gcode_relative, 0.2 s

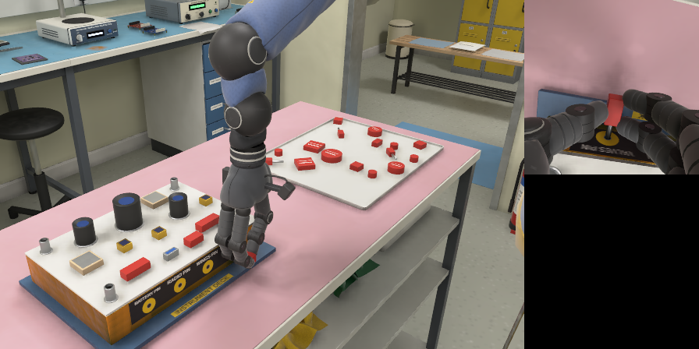R 601 8 57, -1 3 -100, -9 100 3, 10, tips 0 -15 176, 15 20 178, -15 16 178. Base. Camera 108 608 616, 54 -70 -46, -79 -61 0

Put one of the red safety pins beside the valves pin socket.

G91 G1 X6.1 Y-0.6 Z-0.1 A0.0 B0.0 C0.0 S0.2
